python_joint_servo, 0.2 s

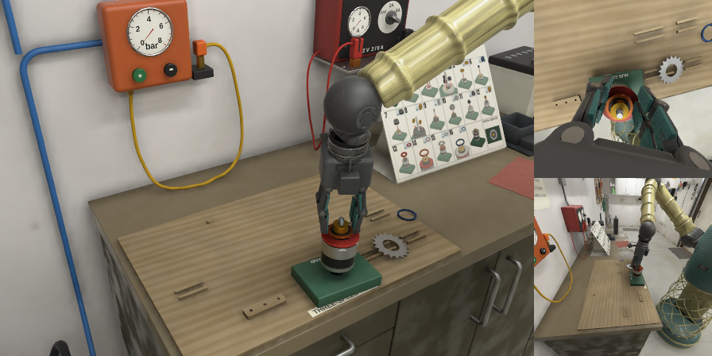R joints 146 37 35 125 -67 -63 113, 604 -210 141, 8 -13 -99, -78 -62 1, 44. Torso joints 591. Camera 251 450 654, 53 -68 -51, -78 -62 1
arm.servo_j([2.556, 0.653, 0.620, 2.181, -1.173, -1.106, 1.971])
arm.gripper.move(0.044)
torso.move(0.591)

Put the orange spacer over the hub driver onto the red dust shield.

arm.servo_j([2.550, 0.655, 0.621, 2.181, -1.179, -1.105, 1.974])
arm.gripper.move(0.034)
